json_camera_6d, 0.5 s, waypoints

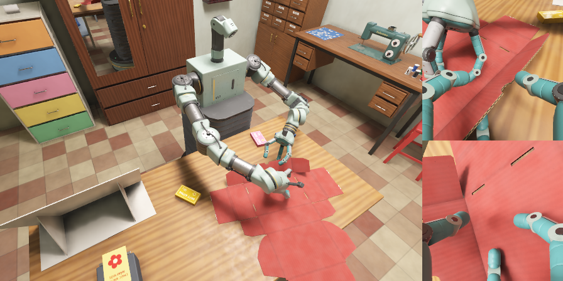R 322 192 1001, 49 21 85, -54 83 11, 61, tips 0 -41 146, 32 21 146, -30 21 146. L 288 90 1036, -50 85 -13, -85 -52 -10, 69, tips 0 41 146, 36 -21 146, -28 -35 145. Base. Camera 876, 1 -70 -71
{"right": {"position": [0.322, 0.192, 1.001], "rotation": [0.685, 0.512, -0.518, -0.541, 0.834, 0.109], "gripper": 0.061, "thumb": [0.000, -0.041, 0.146], "index": [0.032, 0.021, 0.146], "middle": [-0.030, 0.021, 0.146]}, "left": {"position": [0.288, 0.090, 1.036], "rotation": [0.156, -0.063, -0.986, -0.850, -0.517, -0.101], "gripper": 0.069, "thumb": [0.000, 0.041, 0.146], "index": [0.036, -0.021, 0.146], "middle": [-0.028, -0.035, 0.145]}, "base": [0.000, 0.000, 0.000]}

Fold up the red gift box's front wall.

{"right": {"position": [0.323, 0.185, 0.993], "rotation": [0.669, 0.530, -0.522, -0.556, 0.822, 0.121], "gripper": 0.088, "thumb": [0.000, -0.041, 0.147], "index": [0.036, 0.023, 0.146], "middle": [-0.056, 0.040, 0.146]}, "left": {"position": [0.286, 0.091, 1.038], "rotation": [0.158, -0.067, -0.985, -0.849, -0.519, -0.101], "gripper": 0.066, "thumb": [0.000, 0.041, 0.146], "index": [0.036, -0.021, 0.146], "middle": [-0.035, -0.021, 0.147]}, "base": [0.000, 0.000, 0.000]}
